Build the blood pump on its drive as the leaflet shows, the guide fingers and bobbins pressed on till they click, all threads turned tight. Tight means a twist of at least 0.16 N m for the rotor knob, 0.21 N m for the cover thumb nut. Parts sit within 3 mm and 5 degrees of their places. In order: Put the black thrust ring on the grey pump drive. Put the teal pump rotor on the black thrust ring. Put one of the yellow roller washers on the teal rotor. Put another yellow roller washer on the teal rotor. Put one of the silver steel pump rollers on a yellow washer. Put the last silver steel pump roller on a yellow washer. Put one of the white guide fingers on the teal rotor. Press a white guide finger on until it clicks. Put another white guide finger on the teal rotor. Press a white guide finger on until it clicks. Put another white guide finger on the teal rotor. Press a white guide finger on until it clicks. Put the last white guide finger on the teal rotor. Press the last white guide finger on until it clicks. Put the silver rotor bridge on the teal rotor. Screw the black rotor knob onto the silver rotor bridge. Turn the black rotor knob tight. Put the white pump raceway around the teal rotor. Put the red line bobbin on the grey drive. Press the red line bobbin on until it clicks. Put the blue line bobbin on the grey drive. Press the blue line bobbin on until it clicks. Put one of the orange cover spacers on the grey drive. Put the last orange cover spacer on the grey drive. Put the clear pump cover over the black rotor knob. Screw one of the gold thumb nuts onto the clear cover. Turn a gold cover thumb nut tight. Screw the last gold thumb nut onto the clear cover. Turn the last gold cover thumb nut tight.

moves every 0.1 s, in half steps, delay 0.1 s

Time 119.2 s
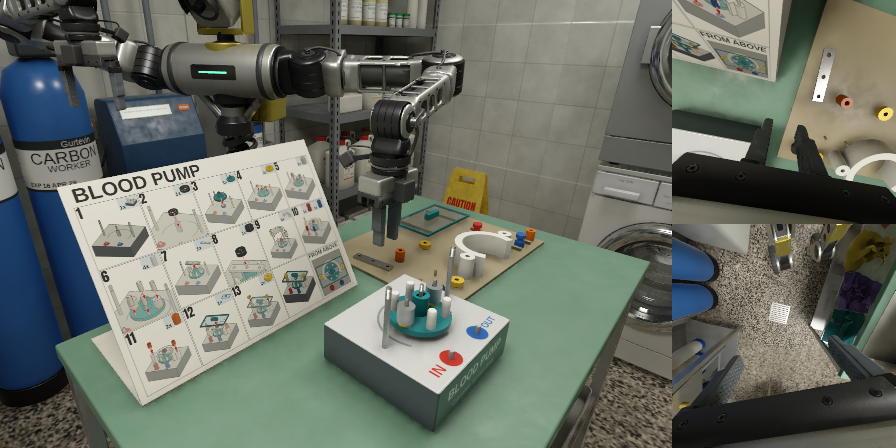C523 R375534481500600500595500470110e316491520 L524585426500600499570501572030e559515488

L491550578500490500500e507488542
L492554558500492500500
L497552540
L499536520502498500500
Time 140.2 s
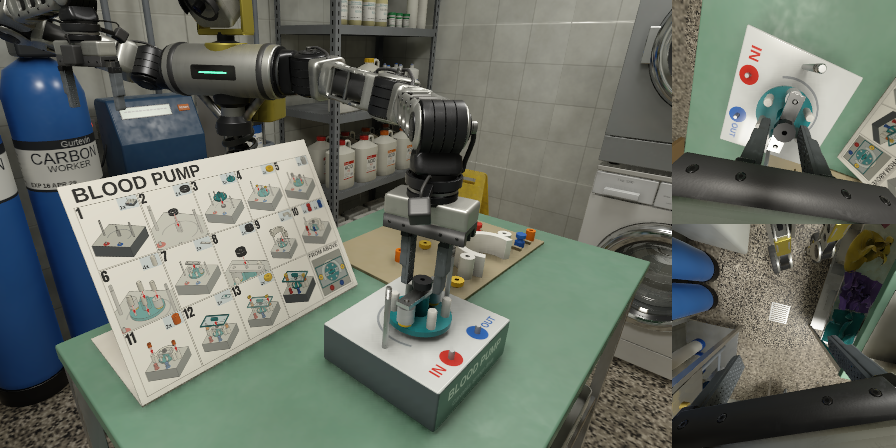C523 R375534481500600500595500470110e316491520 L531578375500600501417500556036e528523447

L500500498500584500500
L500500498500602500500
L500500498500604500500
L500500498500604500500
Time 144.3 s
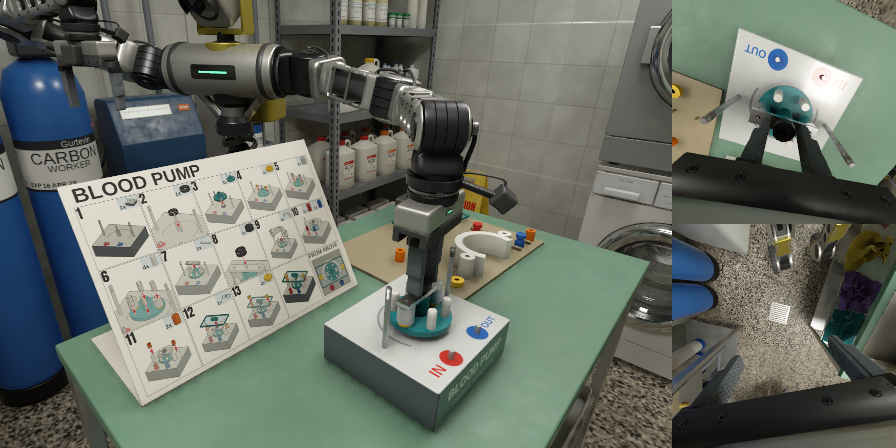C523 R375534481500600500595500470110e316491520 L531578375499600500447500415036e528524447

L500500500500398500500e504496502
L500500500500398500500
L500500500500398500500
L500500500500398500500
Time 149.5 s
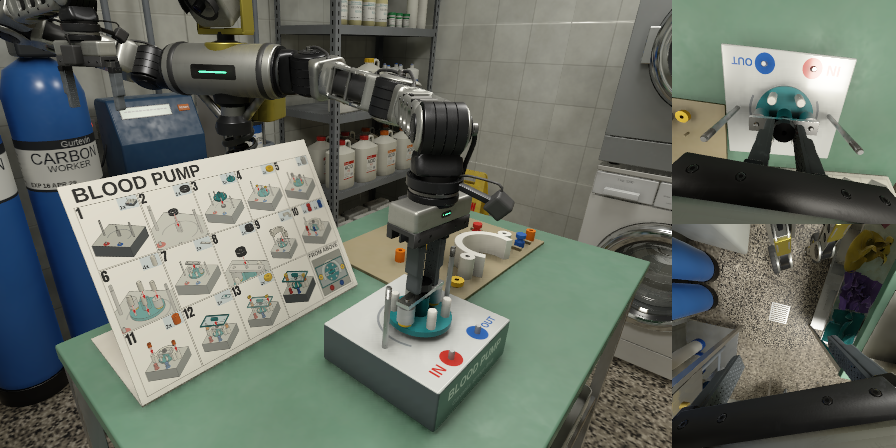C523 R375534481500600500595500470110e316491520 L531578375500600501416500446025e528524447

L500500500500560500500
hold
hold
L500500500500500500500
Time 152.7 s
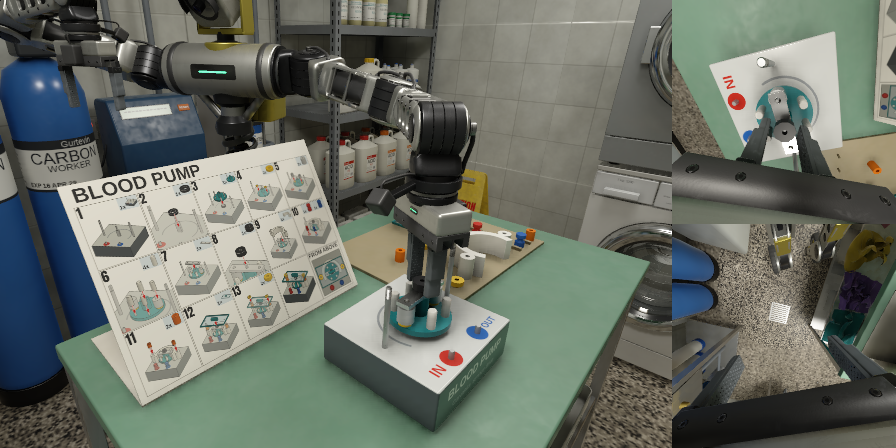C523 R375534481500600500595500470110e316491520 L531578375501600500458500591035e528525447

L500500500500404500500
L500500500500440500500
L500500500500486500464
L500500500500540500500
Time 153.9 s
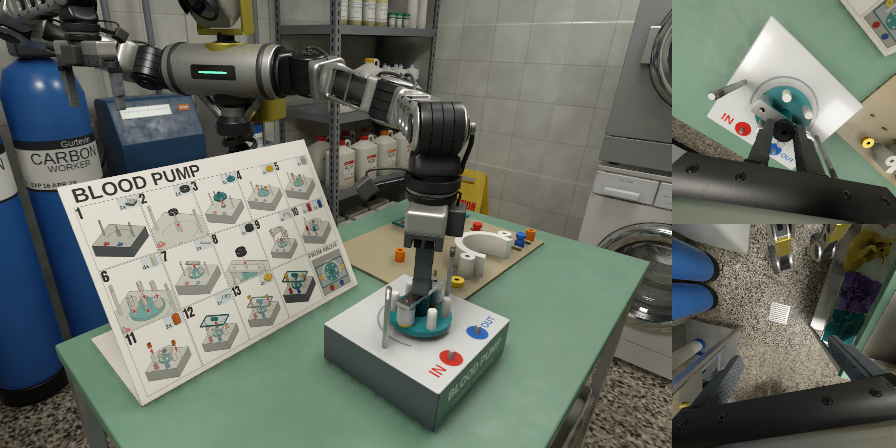C523 R375534481500600500595500470110e316491520 L531578375501600500540500592026e528525447

L500500500500604500500e504492502
L500500500500602500500
L500500500500602500500
L500500498500602500500
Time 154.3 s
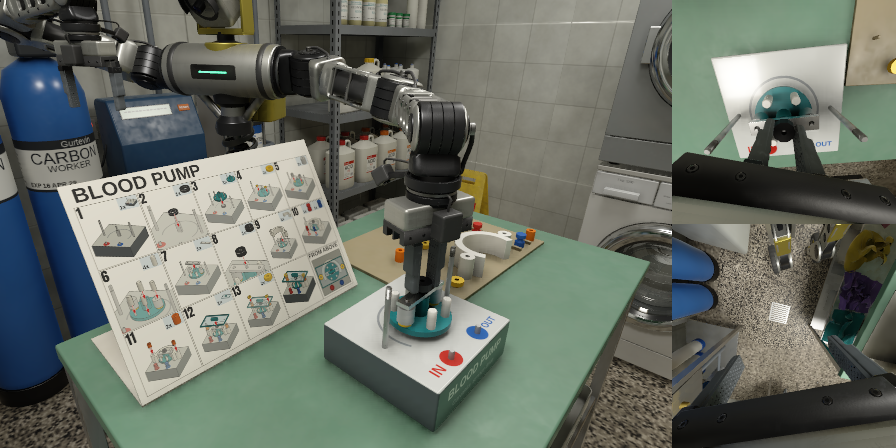C523 R375534481500600500595500470110e316491520 L531578375501600499593500536026e529524448

L500500500500604500500
L500500500500604500500
L500500500500602500500
L500500500500602500500
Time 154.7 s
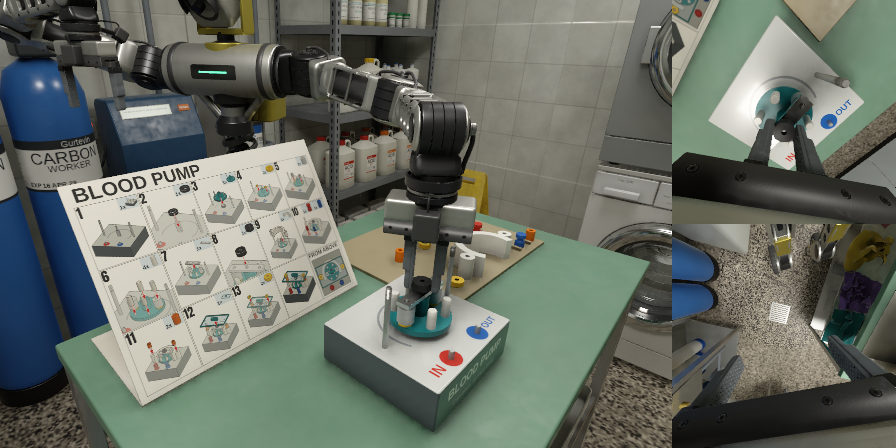C523 R375534481500600500595500470110e316491520 L531578375500600499591500460026e529525448

L500500500500604500500e500494498
L500500500500604500500
L500500500500602500500
L500500500500602500500
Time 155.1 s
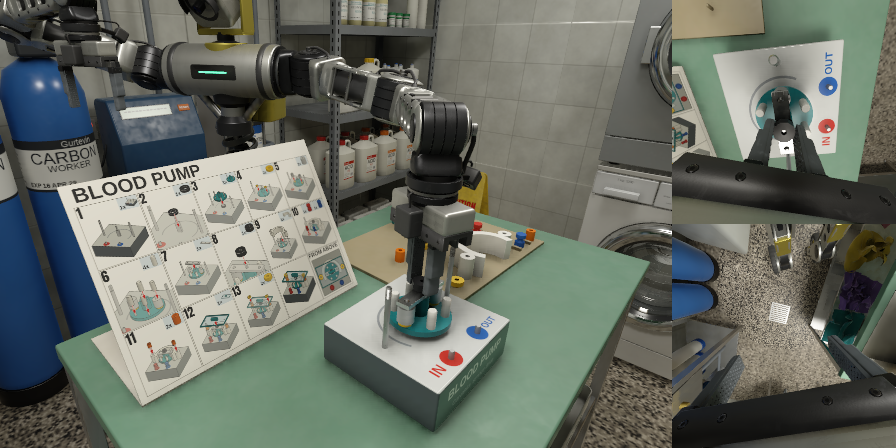C523 R375534481500600500595500470110e316491520 L531578375500600500536500407026e529524448

L500500500500604500500
L500500500500604500500
L500500500500602500500
L500500500500602500500e498492496
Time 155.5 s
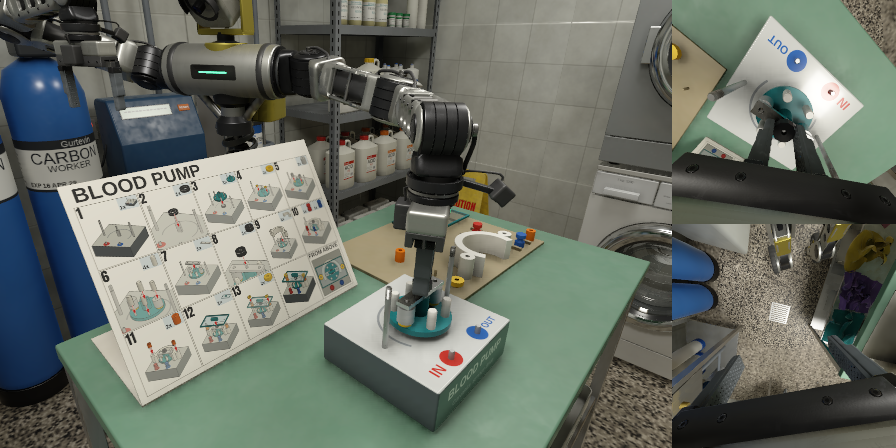C523 R375534481500600500595500470110e316491520 L531578375499600500459500409026e528524447

L500500500500604500500
L500500500500604500500
L500500500500596500500
L500500500500558500500
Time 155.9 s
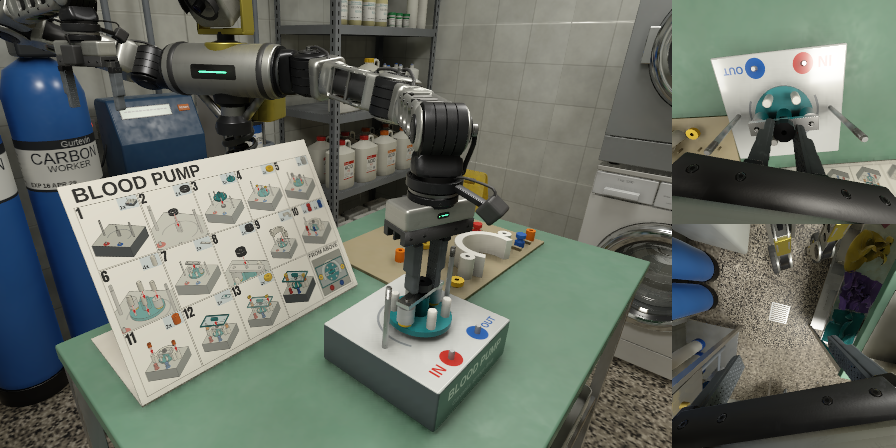C523 R375534481500600500595500470110e316491520 L531578375499600501407500464026e528523447

L500500500500520500500
hold
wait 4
L498500498
hold
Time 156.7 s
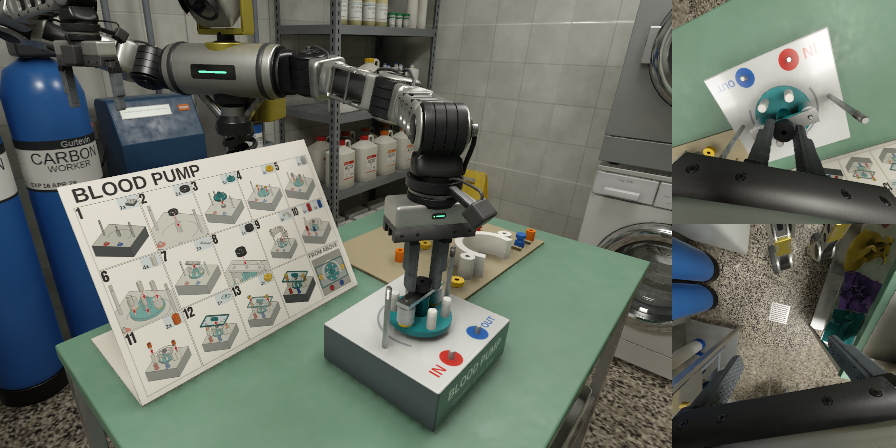C523 R375534481500600500595500470110e316491520 L531578375500600501402500480026e528523447

hold
L500500498500456500510
L500500498500412500500
L498500498500398500500
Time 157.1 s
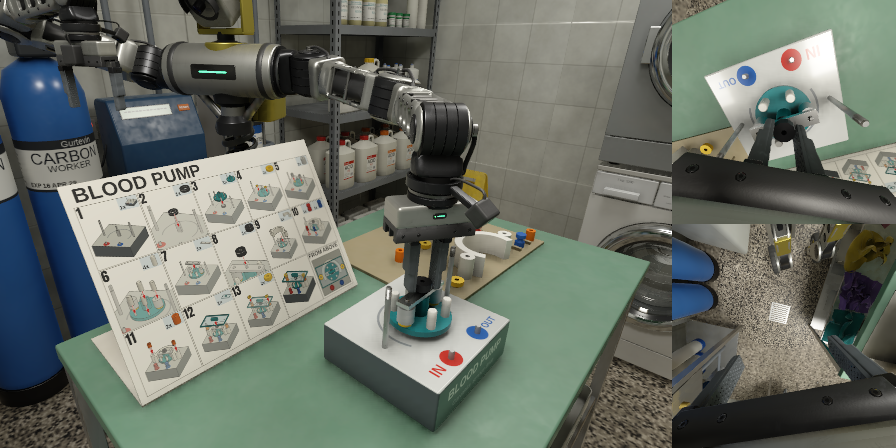C523 R375534481500600500595500470110e316491520 L531578375499600501405500467027e528524447

L500500500500398500500e504496502
L500500502500398500500
L500500502500398500500
L500502500500396500500
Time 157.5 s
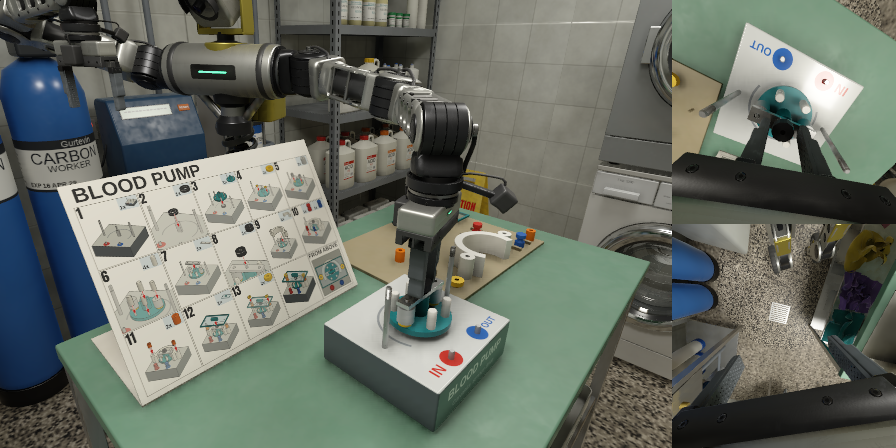C523 R375534481500600500595500470110e316491520 L531578375499600500456500410036e528523447

L502500500500396500500
L500500500502398500500
L500500500502398500500
L500500500500398500500e504496504
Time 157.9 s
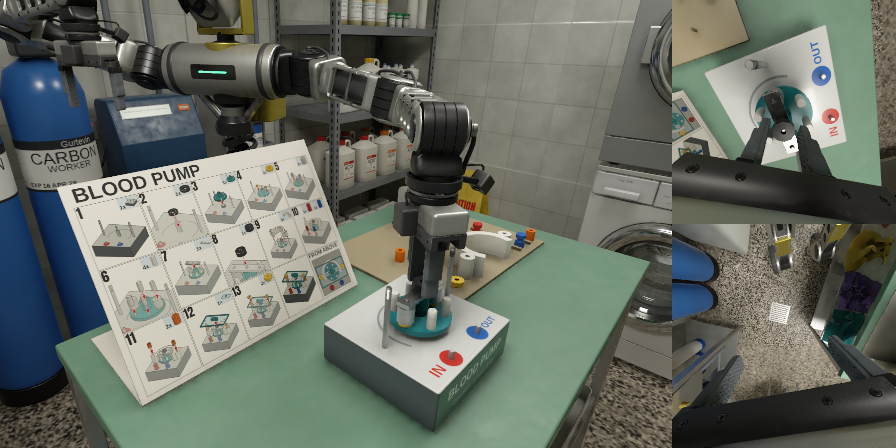C523 R375534481500600500595500470110e316491520 L531578375499600500532500405036e528524447

L500500500500398500500
L500500500500396500500
L500500500500396500500
L502500500500398500500
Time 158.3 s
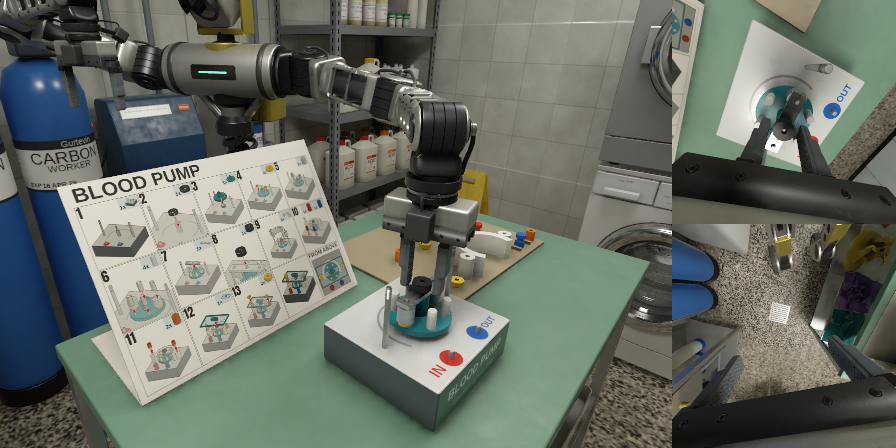C523 R375534481500600500595500470110e316491520 L531578375500600499590500456036e529524447

L500500500500398500500
L498500500500398500500
L500500500500398500500e500496500
L500500500500398500500
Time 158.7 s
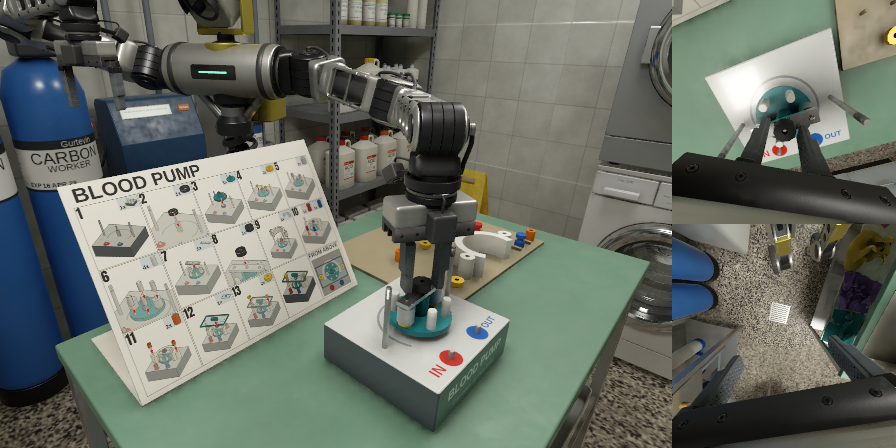C523 R375534481500600500595500470110e316491520 L531578375501600499595500532036e528525447

L502500500500396500500
L500500500500396500500
L500500500500398500500
L498500500500398500500
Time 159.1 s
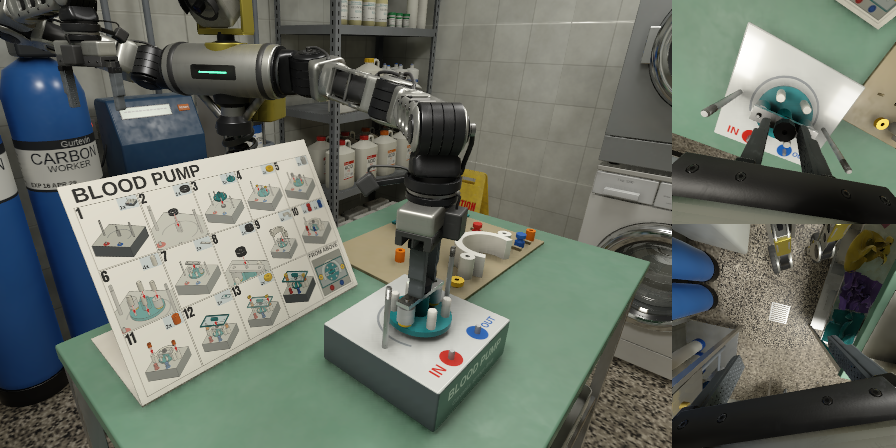C523 R375534481500600500595500470110e316491520 L531578375501600500544499590036e528525447

L500500500500404500500
L500500500500442500500
L500500500498486500464
L500500500498538500500e508494504
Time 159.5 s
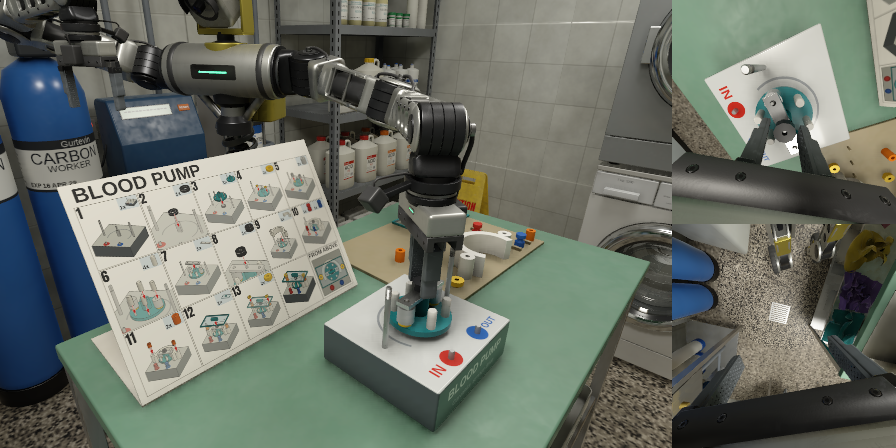C523 R375534481500600500595500470110e316491520 L531578375501600501481499598036e527526447

L502500500500578500500
L502500498500594500500
L502500498500598500500
L502500498500598500500
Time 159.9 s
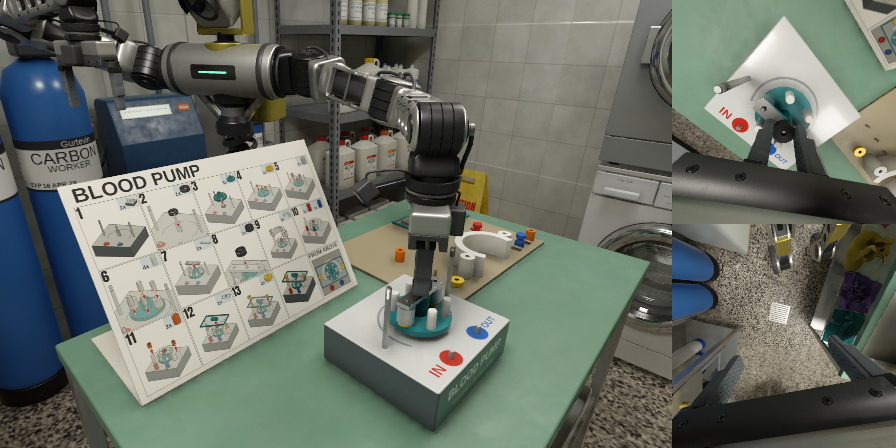C523 R375534481500600500595500470110e316491520 L531578375501600500528500596026e528525447

L502500498498598500500
L502500496498598500500
L500500496500598500500e498492500
L500500496498598500500
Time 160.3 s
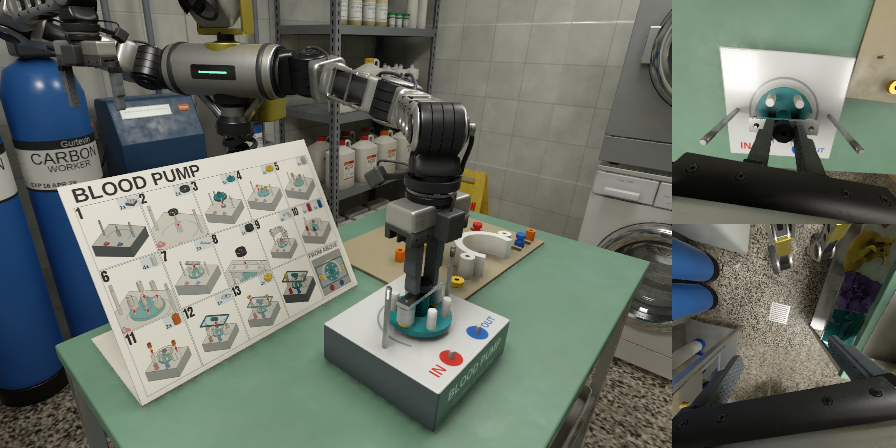C523 R375534481500600500595500470110e316491520 L531578376500600500585500552026e529525448

L500500496498598500500
L500500496498598500500
L500500496498598500500
L498500496498598500500
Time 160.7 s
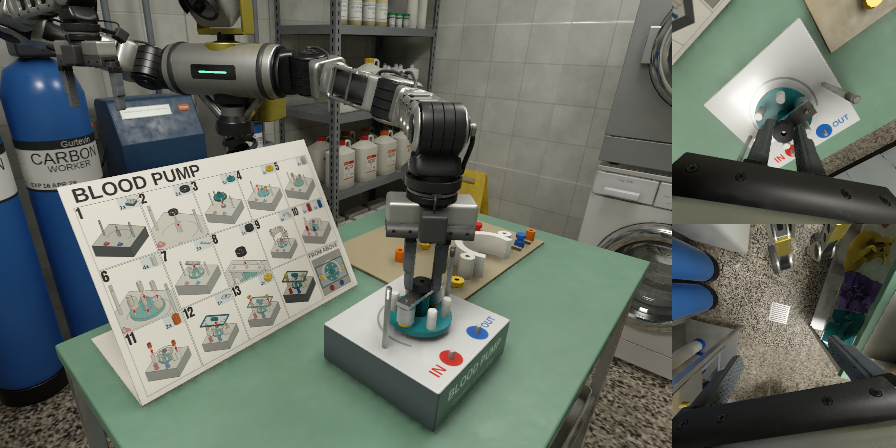C523 R375534481500600500595500470110e316491520 L531578376500600500598500481026e529525448

L498500496500594500500
L498500496500576500500
L498500496498558502500
L496500496498550502500
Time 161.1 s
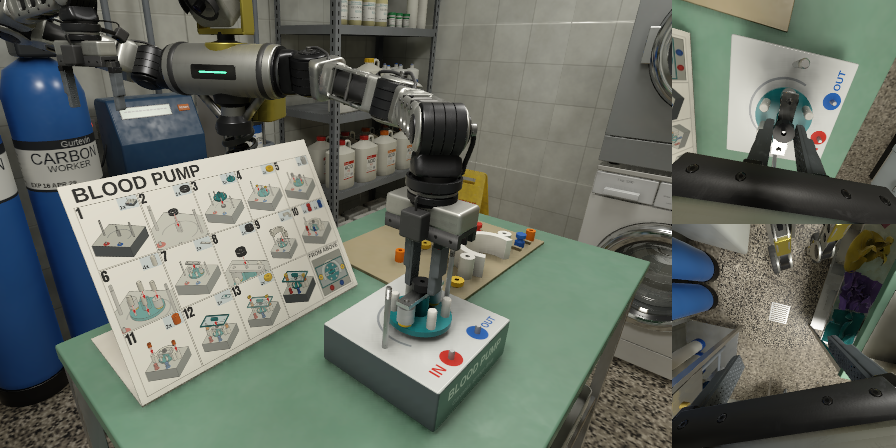C523 R375534481500600500595500470110e316491520 L531578376500600500566500425026e529525448

L496500496500548500500e498492500
L496500496500548500500
L496500496498548502500
L496500498500548502500
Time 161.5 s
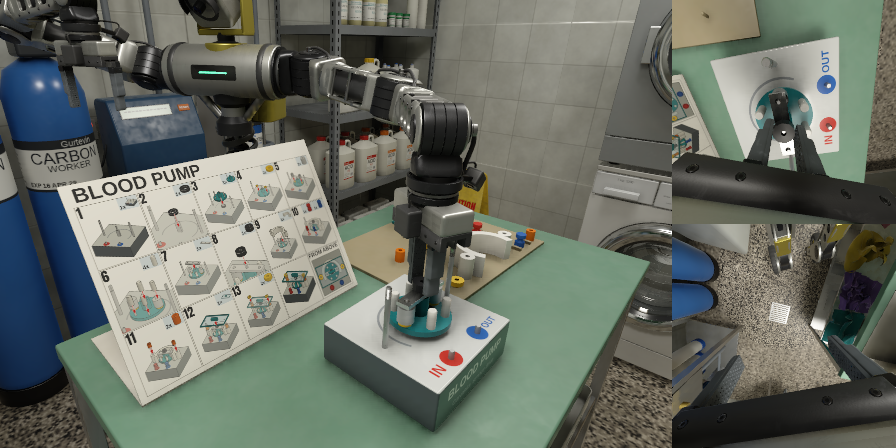C523 R375534481500600500595500470110e316491520 L531578375500600500535500406026e529524447

L496500498500548500500
L496500498500548500500
L496500498500546502500
L496500498500536502500
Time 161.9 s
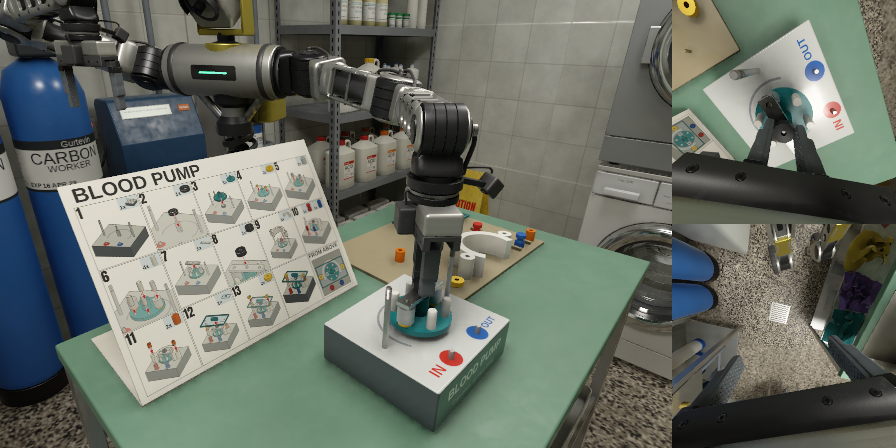C523 R375534481500600500595500470110e316491520 L531578375500600500501500400026e528524447

L496500498500526500500
L496500498500520500500
L500500500500498500500
hold
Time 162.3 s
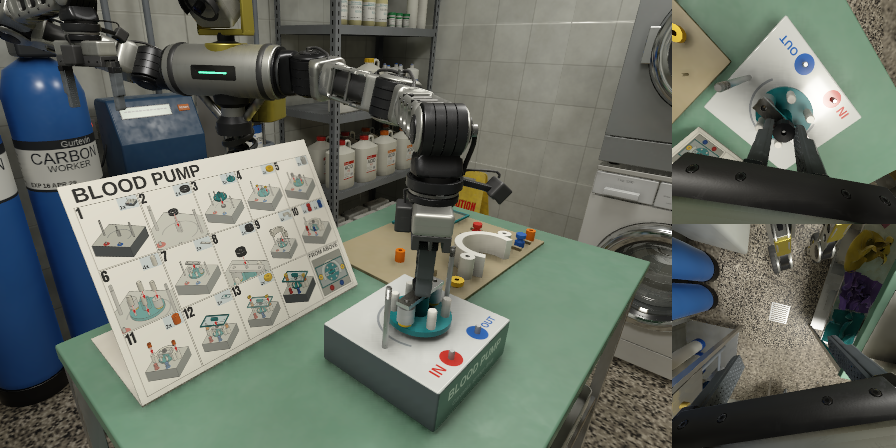C523 R375534481500600500595500470110e316491520 L531578375500600501481500402027e528524447

hold
hold
hold
L500500500500512500500
L500500500500526500500
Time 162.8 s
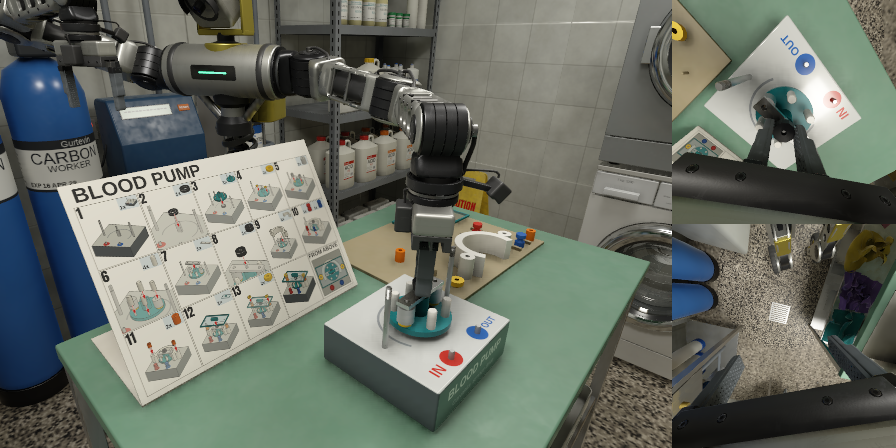C523 R375534481500600500595500470110e316491520 L531578375500600501484500401027e528524447

L500500500500530500500
L500500500500524500500
L500500500500514500500
hold
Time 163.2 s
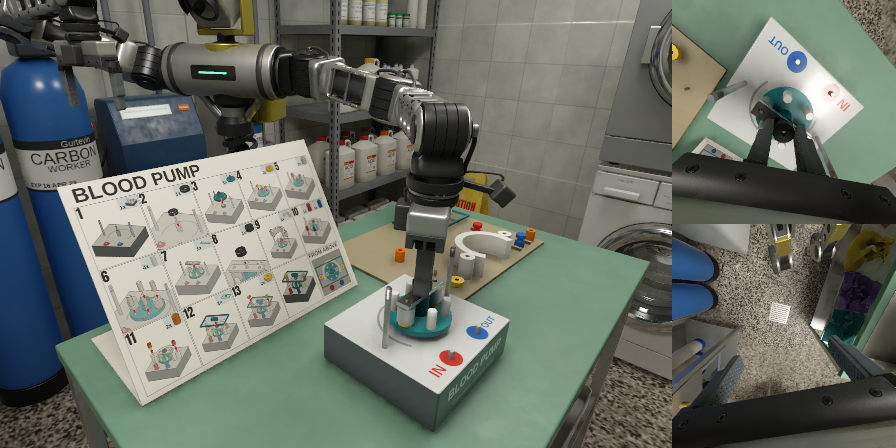C523 R375534481500600500595500470110e316491520 L531578375500600501467500405027e528524447

hold
L500500500500502500510
hold
hold
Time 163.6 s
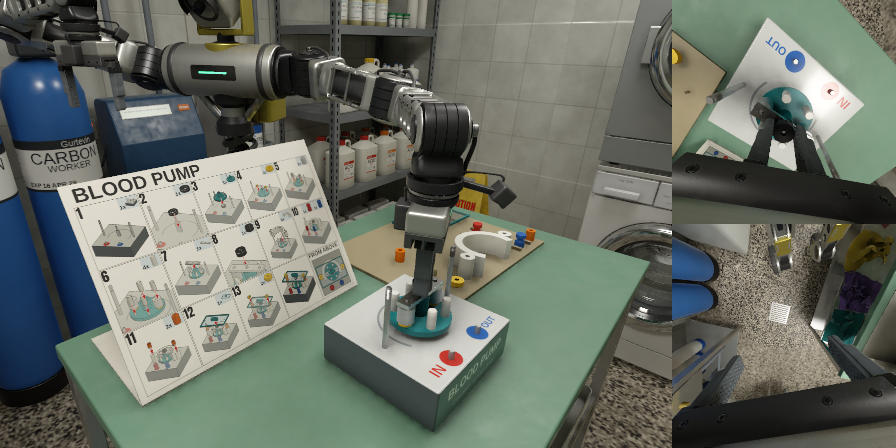C523 R375534481500600500595500470110e316491520 L531578375500600501466500406028e528524447

hold
L500498500
L500486500
L500472502
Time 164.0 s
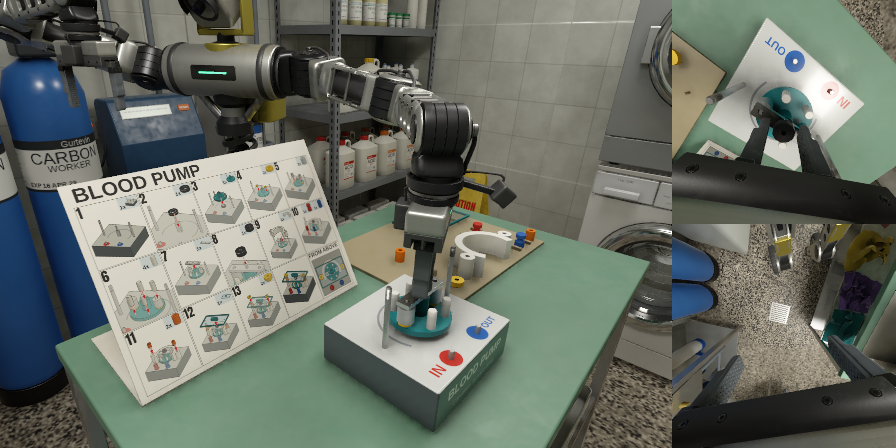C523 R375534481500600500595500470110e316491520 L531578375500600501465500406036e528524447

L500456508500498500500
L503448520500494500490
L508462548500484500500
L511484576500474500500
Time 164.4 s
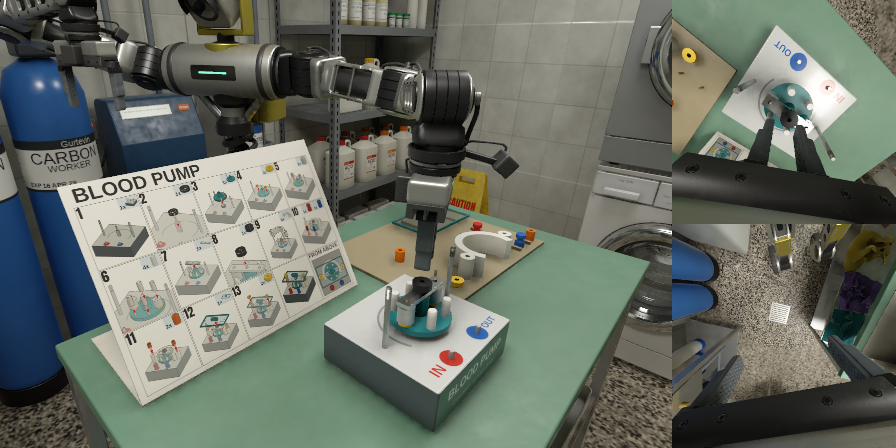C523 R375534481500600500595500470110e316491520 L531568378500600500468500405026e531521449

L515502592500466500500
L519514599500464502500
L525520599500464502500
L527522601502464502500
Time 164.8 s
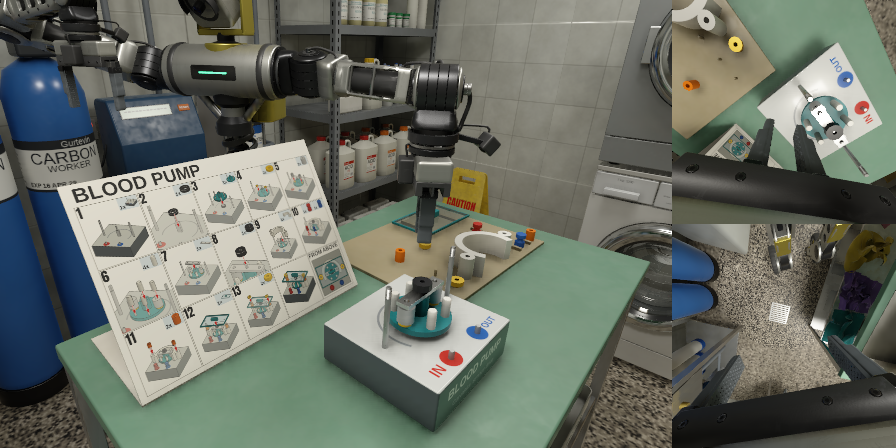C523 R375534481500600500595500470110e316491520 L535569399500600499493499400026e549521467

L531522599502464502500
L537522595502464500500
L543524591502462500500e527472591
L547522588500464502500e519478591
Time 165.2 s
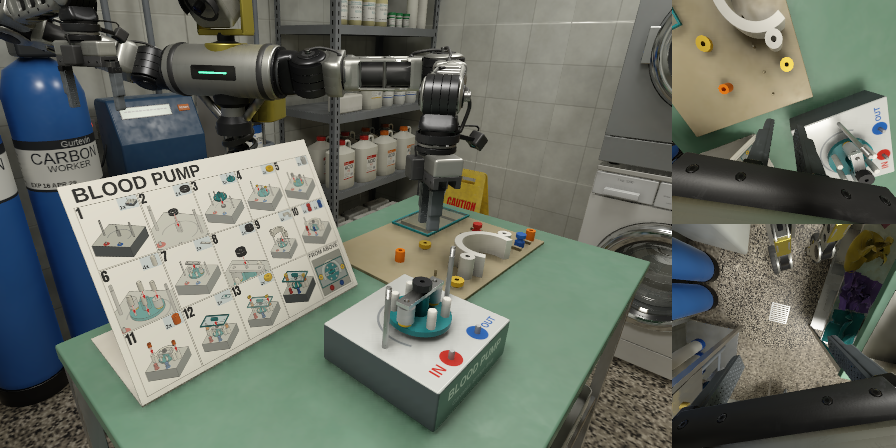C523 R375534481500600500595500470110e316491520 L543574420500600500520500402026e559515488

L551522586500464502500e511474588
L557522584502464500500e505474584
L563520582502464500500e499474576
L567520578500464500500e494476570
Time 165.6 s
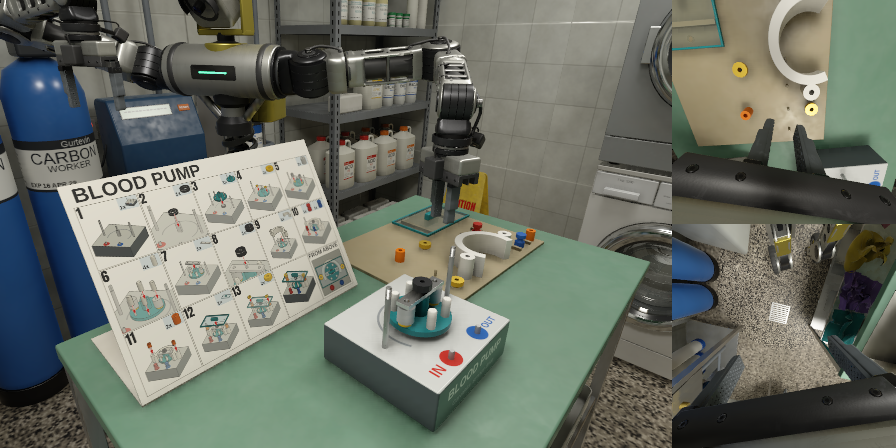C523 R375534481500600500595500470110e316491520 L555579439500600500547500412026e562509507

L568524574500466500500e492482560
L566528566500466500500e492490550
L550542548500476500500
L527556525500490500500
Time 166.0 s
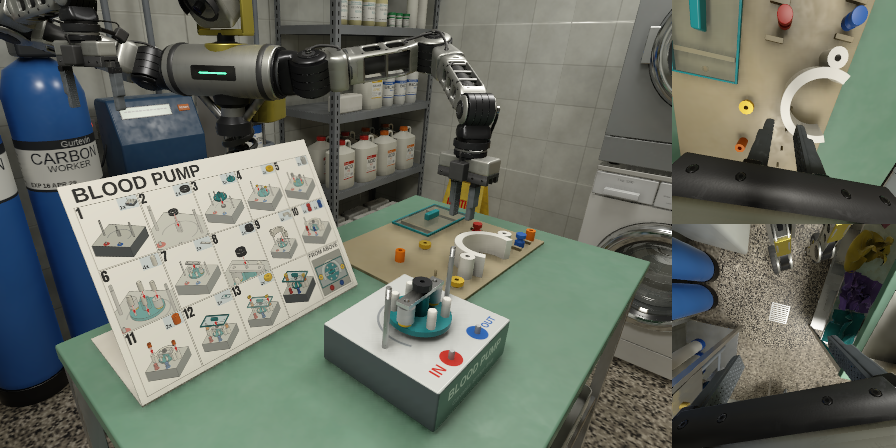C523 R375534481500600500595500470110e316491520 L569585455500600499568500427026e560505521

L510546508
L502524500
L500510500
L500504500
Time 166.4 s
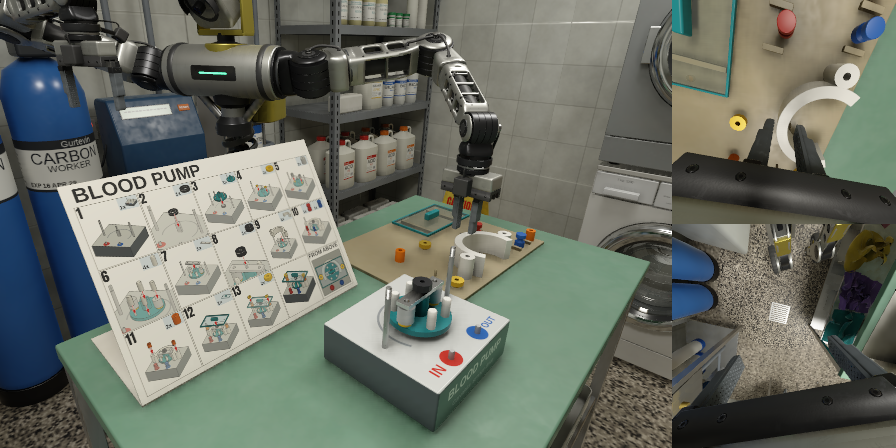C523 R375534481500600500595500470110e316491520 L571593457499600499570500428026e560506521

hold
hold
L500516500502502500500
L500530502
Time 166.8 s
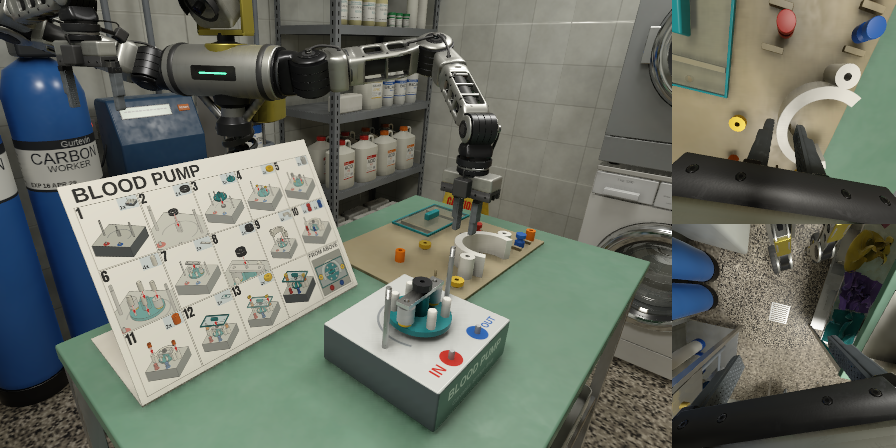C523 R375534481500600500595500470110e316491520 L571594457500600500570500428026e560507521

L500536500500502500500
L498532500
L498518500
L500506500
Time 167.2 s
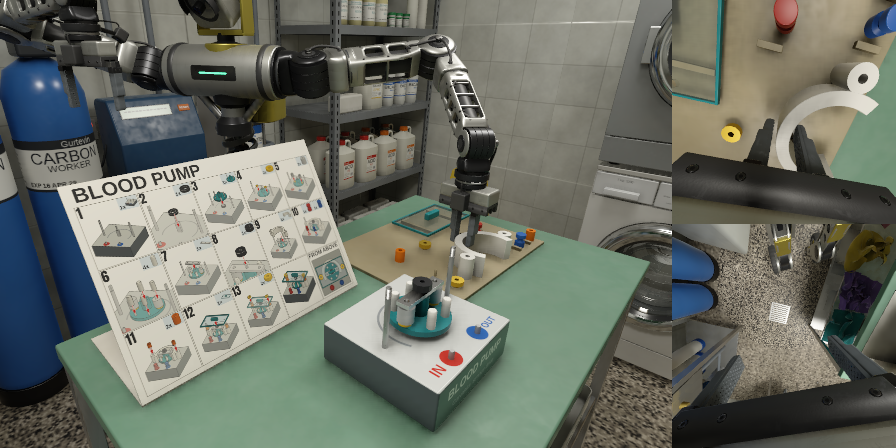C523 R375534481500600500595500470110e316491520 L571601457500600500569500427026e561508517

hold
hold
L500500500500500500473
hold
hold
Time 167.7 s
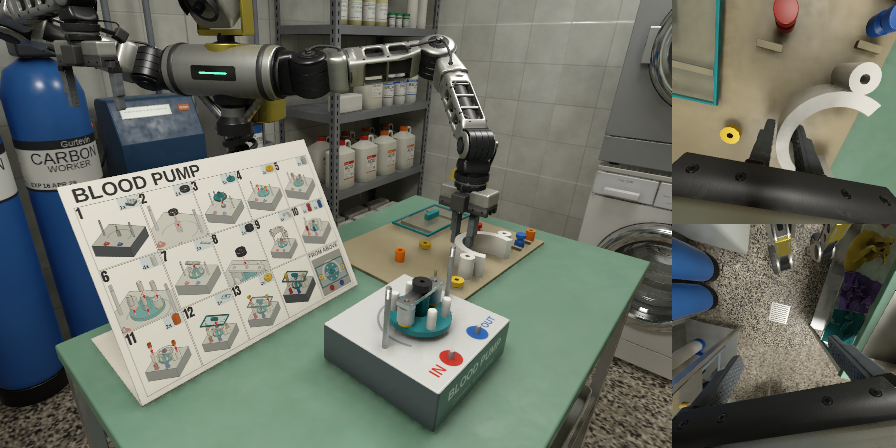C523 R375534481500600500595500470110e316491520 L571601457500600500569500427016e561508517

hold
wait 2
L500484500
L496470498
L479460485
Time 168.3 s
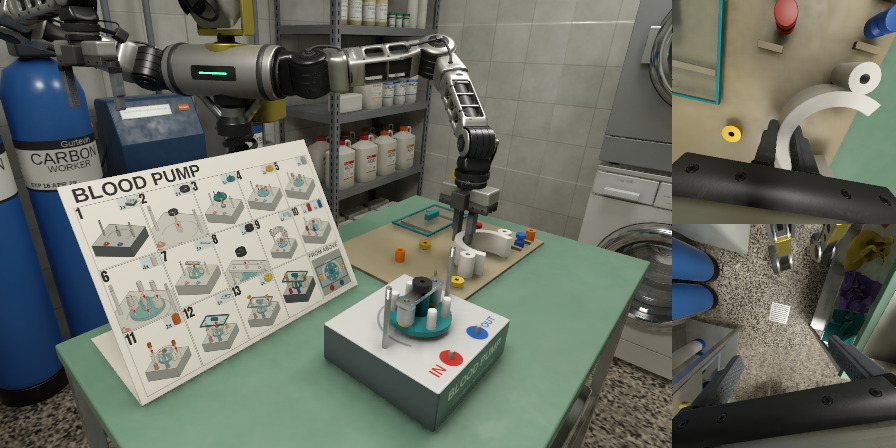C523 R375534481500600500595500470110e316491520 L571599457500600500569500427017e561508518

L459456471
L441454456e502504486
L426454444500498500500e505512470
L422452439
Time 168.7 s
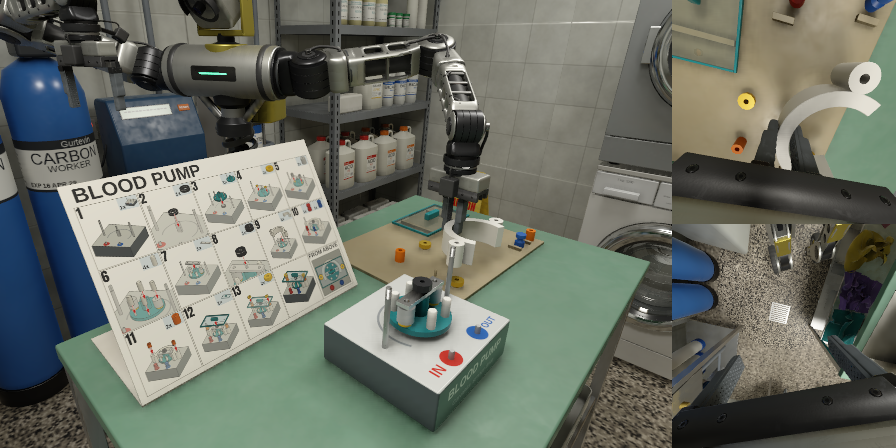C523 R375534481500600500595500470110e316491520 L561590450500600500569500428017e561507517

L426452434
L430454430500498500500
L434452426
L437452424498498500500
